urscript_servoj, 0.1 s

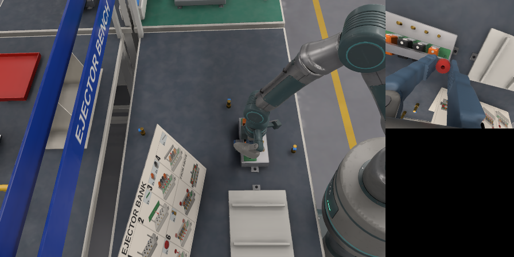R joints 11 27 126 0 26 -21, 447 -81 112, 0 0 -100, -16 99 0, 28. Torso joints 269. Base. Camera 469 581 1227, 15 -54 -83, -98 -18 -6
servoj([0.1928, 0.4726, 2.2070, 0.0025, 0.4610, -0.3581])
rq_move(176)
set_torso([0.269])
set_base([0.000, 0.000, 0.0000])

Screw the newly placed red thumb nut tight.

servoj([0.1934, 0.4789, 2.1920, 0.0153, 0.4619, 0.1189])
rq_move(204)
